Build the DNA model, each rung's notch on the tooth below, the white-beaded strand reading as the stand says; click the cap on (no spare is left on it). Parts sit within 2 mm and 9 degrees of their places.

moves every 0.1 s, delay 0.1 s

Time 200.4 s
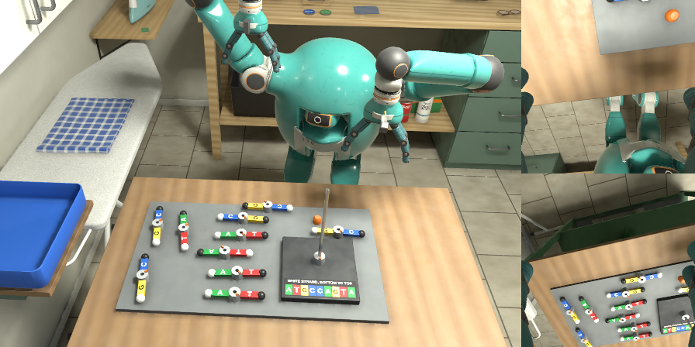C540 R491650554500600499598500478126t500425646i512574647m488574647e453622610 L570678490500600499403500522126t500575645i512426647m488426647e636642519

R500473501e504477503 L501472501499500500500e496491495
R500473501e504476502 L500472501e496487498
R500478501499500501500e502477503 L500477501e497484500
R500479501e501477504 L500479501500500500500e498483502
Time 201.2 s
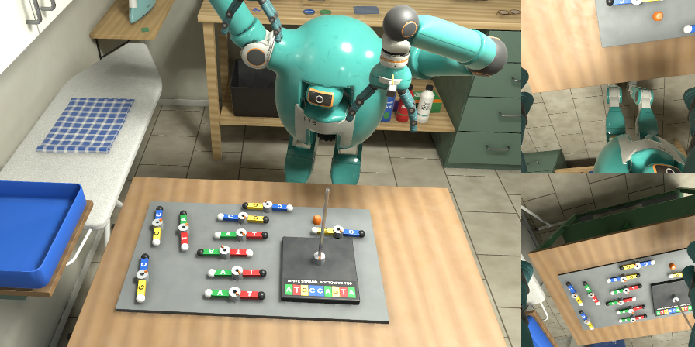C540 R491630555499600498598501478126t500425646i512574647m488574647e455604613 L570658491500600498403500522126t500575645i512426647m488426647e634630519

R500480499e500478501 L500481500e497482507
R499485498e499481499 L500486499e496485507
R499491496501500499500e499484499 L499493497501500500500e496488508
R499499494502500499500e498493495 L499503496e495499502
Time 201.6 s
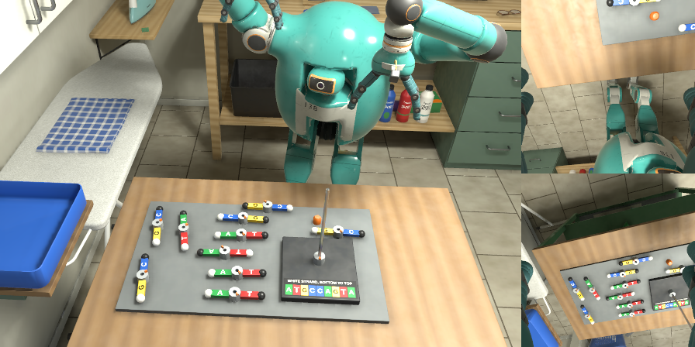C540 R491622555499600499598500478126t500425646i512574647m488574647e455593613 L570650490500600499402500522126t500575645i512426647m488426647e632621523

R499503495 L499505497501500499500
hold
hold
hold
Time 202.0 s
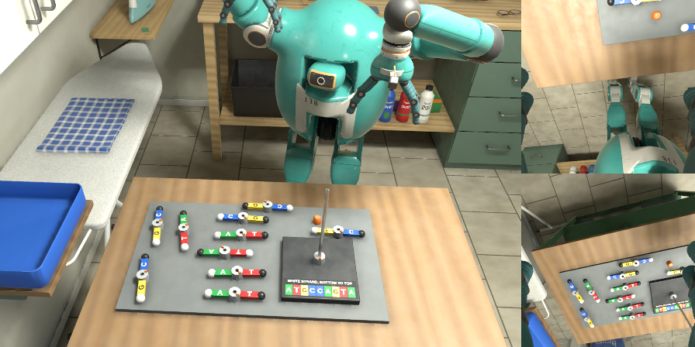C540 R491623553500600500598500478126t500425646i512574647m488574647e455593611 L570652489501600500402501522126t500575645i512426647m488426647e630623522

hold
hold
hold
hold
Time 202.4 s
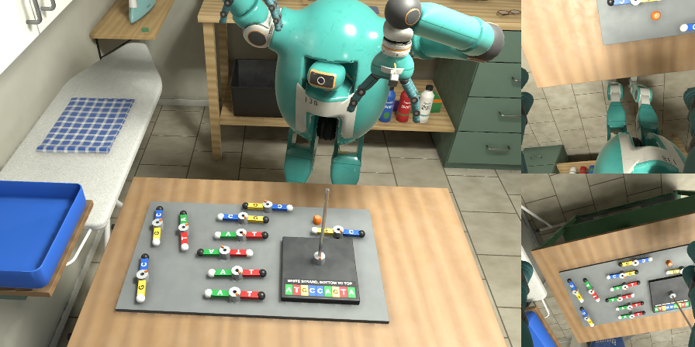C540 R491623553500600500598500478126t500425646i512574647m488574647e455593612 L570652490501600500402501522126t500575645i512426647m488426647e631623522

hold
hold
hold
B501498498
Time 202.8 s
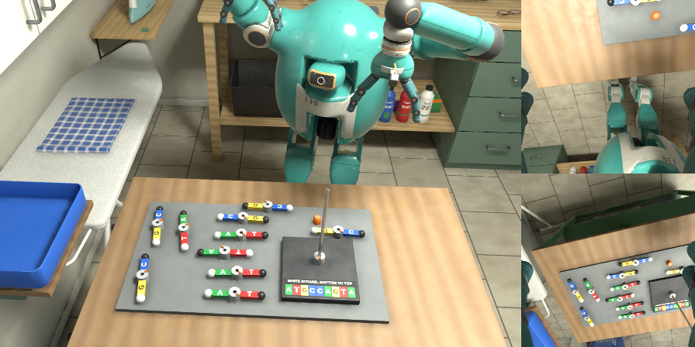C540 R491623553500600500598500478126t500425646i512574647m488574647e455593612 L570652490501600500402501522126t500575645i512426647m488426647e631623522

B504494495
L499500500 B508489491
B511485488
B514480484
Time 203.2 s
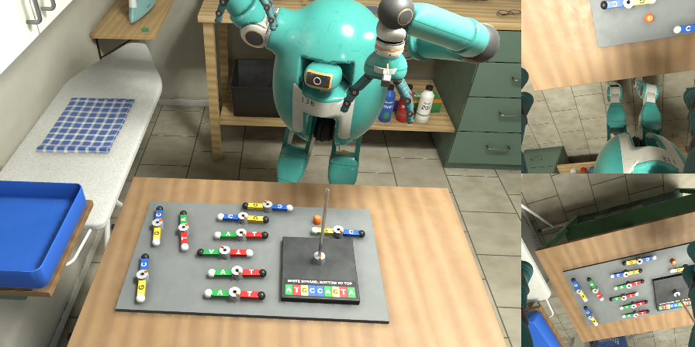C540 R486623553499600500597500476126t500425646i512574647m488574647e452593612 L564652488500600500403501524126t500575645i512426647m488426647e627623520

B517476480
B519472477
B521469475
B523466473
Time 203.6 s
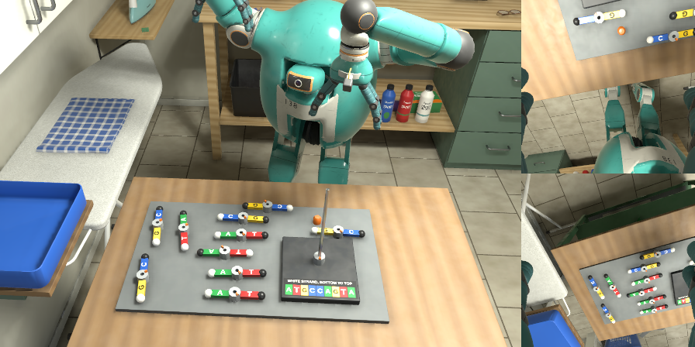C540 R470623553499600500595500470126t500425646i512574647m488574647e441593614 L544652483501600500405501530126t500575645i512426647m488426647e609623512

B524464471
B525463469
B525463469
B525463469
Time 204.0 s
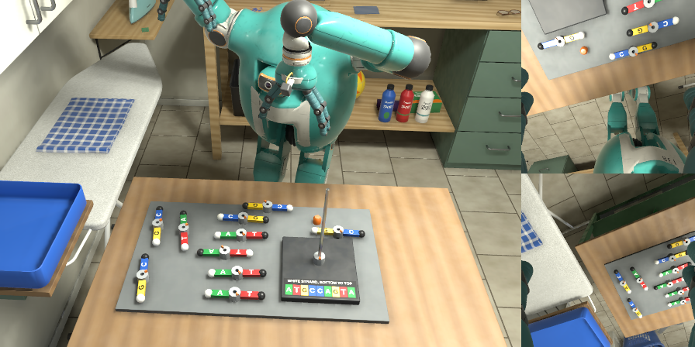C540 R443623555500600500592500460126t500425646i512574647m488574647e418593619 L509652478501600500408501540126t500575645i512426647m488426647e575623499

B525463470
B524464471
B523466473
B521469474
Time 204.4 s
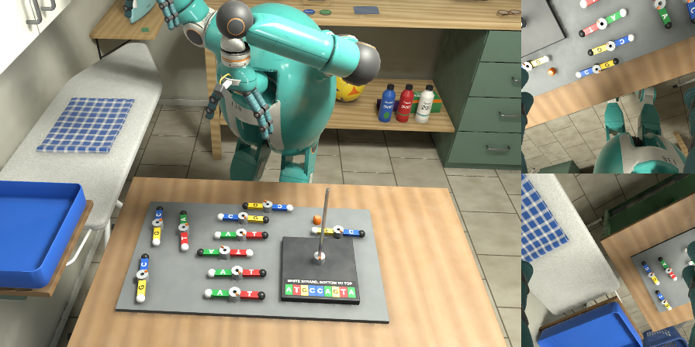C540 R422623559500600500588500453126t500425646i512574647m488574647e405593624 L482652476501600500412501547126t500575645i512426647m488426647e553623493

B519472477
B517475480
B514479483
B511484486
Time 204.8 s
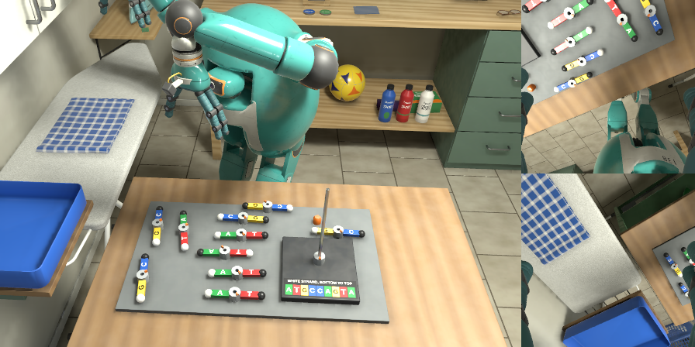C540 R403623563500600500585500447126t500425646i512574647m488574647e389593630 L457652477501600499415501553126t500575645i512426647m488426647e525623488

B508489490
B505494495
hold
hold
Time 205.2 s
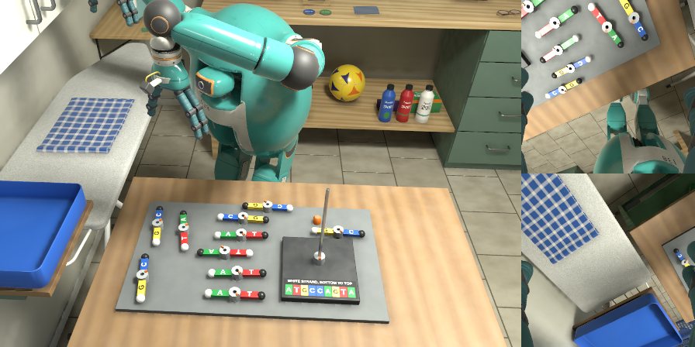C540 R399623565500600500584500445126t500425646i512574647m488574647e386593632 L451652477501600499416501555126t500575645i512426647m488426647e519623487

hold
hold
hold
hold
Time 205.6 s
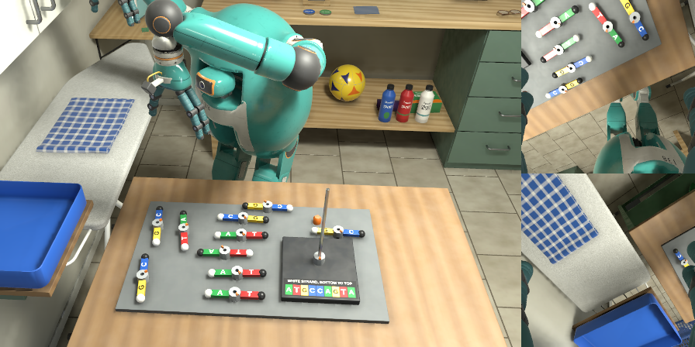C540 R399623565500600500584500445126t500425646i512574647m488574647e386593632 L451652478501600499416501555126t500575645i512426647m488426647e520623487

hold
hold
L504500493t500494500i500506500m500506500e505497501
L508502486500502500500t500488500i500512500m500512500e509492502
L513504478501505500500t500488500i500512500m500512500e512492502
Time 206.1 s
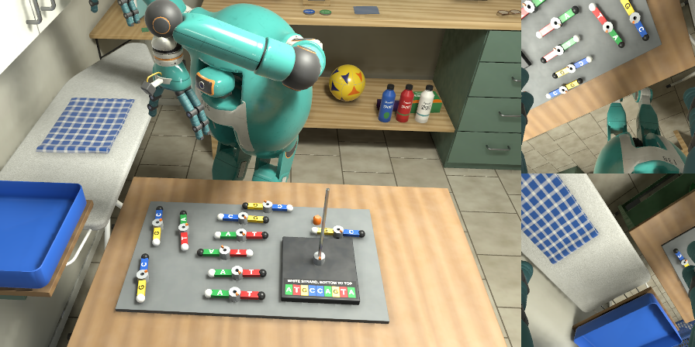C540 R399623565500600500584500445126t500425646i512574647m488574647e386593632 L452652476501600499416501555126t500574646i512427647m488427647e520622487

L516508472502508499500t500490500i500511500m500511500e513494502
L518515468502513499500t500493500i500511500m500511500e512495501
L519524466502517498500t500495500i500511500m500511500e510503498
L518532467502519498500t500495500i500511500m500511500e509511495
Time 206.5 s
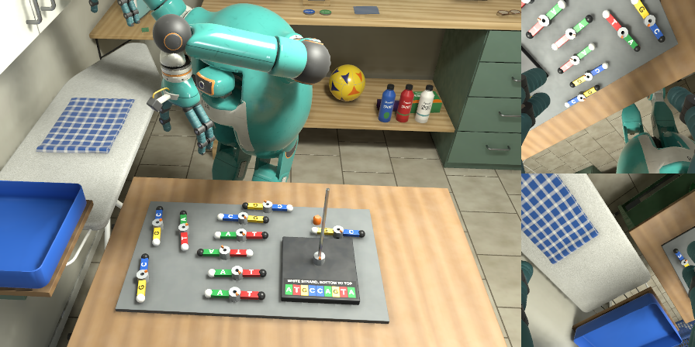C540 R399623565500600500584500445126t500425646i512574647m488574647e386593632 L459656465502600502424500565100t500560646i512443647m488443647e525619488

L516539470502519498500t500494500i500511500m500511500
L514544475501519498500t500492500i500511500m500511500
L512545479501519497500t500492500i500511500m500511500
L511546481501519497500t500491500i500512500m500512500
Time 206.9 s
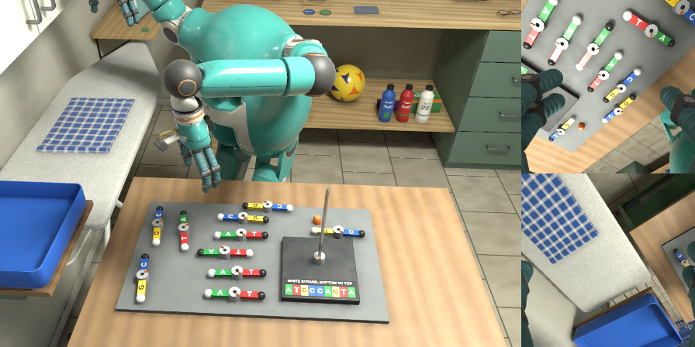C540 R399623565500600500584500445126t500425646i512574647m488574647e386593632 L466672452506600504445500584080t500553646i512456647m488456647e528626485

L510547481501519497500t500491500i500512500m500512500
L510547480501519497500t500491500i500512500m500512500
L510547480500519497500t500491500i500513500m500513500
L510546482500519497500t500489500i500507500m500507500
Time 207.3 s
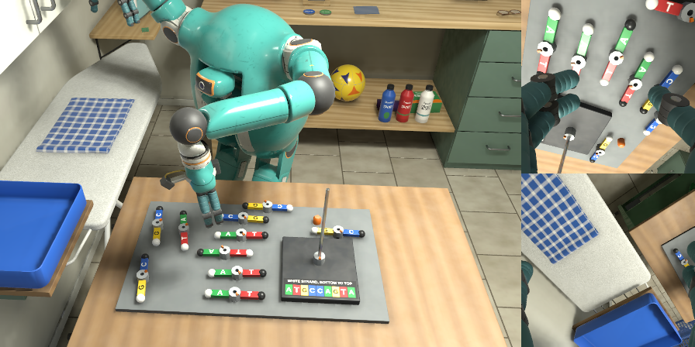C540 R399623565500600500584500445126t500425646i512574647m488574647e386593632 L471693444512599504471500596056t500542646i512469647m488469647e528636482

L509544484500517498500t500488500i500506500m500506500
L507539487500512498500t500487500i500504500m500504500
L505533490500508499500t500494499i500502499m500502499
L503525493t500494498i500507498m500507498
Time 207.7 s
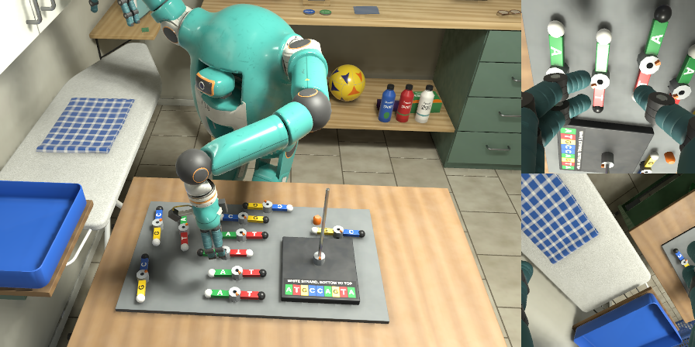C540 R399623565500600500584500445126t500425646i512574647m488574647e386593632 L475712437516599501496500600034t500529646i512478647m488478647e526646480

L502518496t500496500i500501500m500501500
L501510498t500494498i500504499m500504499
Lt500487496i500508497m500508497
Lt500499500i500499500m500499500
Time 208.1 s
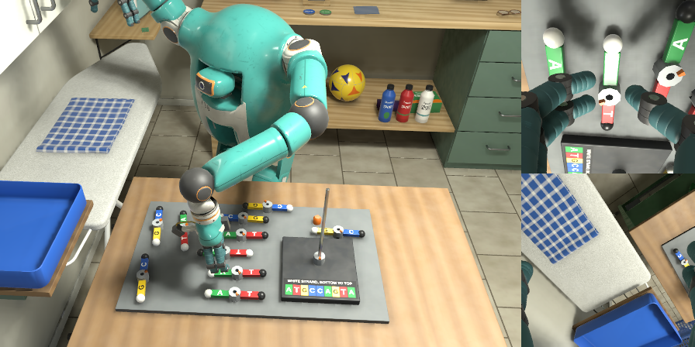C540 R399623565500600500584500445126t500425646i512574647m488574647e386593632 L477720435516599500499500600024t500522645i512482646m488482646e526650480

Lt500502502
Li500494502m500494502
L500503501
L501507502500500499500
